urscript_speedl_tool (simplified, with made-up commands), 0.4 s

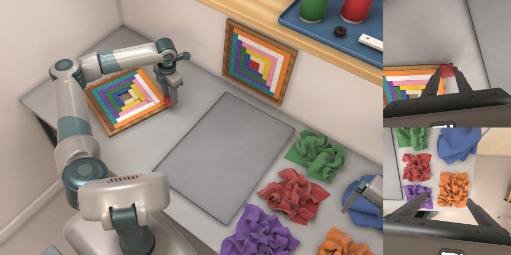R 451 891 329, 0 100 0, 72 0 -70, 128. L -96 1107 945, 1 100 0, 63 0 -78, 43. Camera 1172, -1 81 59, 100 1 0

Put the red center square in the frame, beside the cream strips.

right: speedl(in_tool([0.000, -0.001, 0.000, 0.00, 0.00, 0.00]), a=5)
right: rq_move(0)
left: speedl(in_tool([-0.158, -0.214, 0.001, 0.00, -0.01, 0.12]), a=5)
left: rq_move(190)
